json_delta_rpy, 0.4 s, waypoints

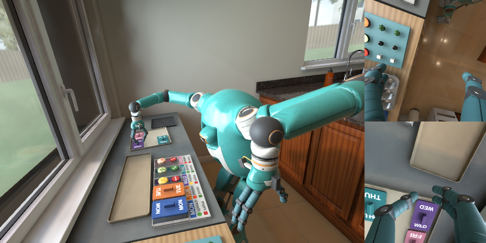R 478 -375 100, 2 2 -100, 98 18 2, 27, tips 0 -23 145, 12 22 146, -12 21 147. L 252 483 191, -1 2 -100, -100 -5 1, 126, tips 0 83 141, 12 -82 142, -12 -82 142. Base. Camera 551 765 604, -30 -89 -34, -93 35 -9

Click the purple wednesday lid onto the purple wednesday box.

{"right": {"position": {"x": 16.1, "y": -144.7, "z": -23.5}, "rotation": {"roll": -0.2, "pitch": -0.2, "yaw": -18.6}, "thumb": {"thumb_x": 0.0, "thumb_y": 0.5, "thumb_z": 0.1}, "index": {"index_x": 0.0, "index_y": 0.4, "index_z": 0.1}, "middle": {"middle_x": 0.0, "middle_y": 0.4, "middle_z": 0.1}}, "left": {"position": {"x": -0.1, "y": -0.2, "z": 0.4}, "thumb": {"thumb_x": 0.0, "thumb_y": 0.5, "thumb_z": 0.5}, "index": {"index_x": 0.0, "index_y": -0.6, "index_z": -0.2}, "middle": {"middle_x": 0.0, "middle_y": -0.8, "middle_z": -0.2}}, "base": {"forward": 0.1, "left": 0.0, "turn_left": 0.0}}
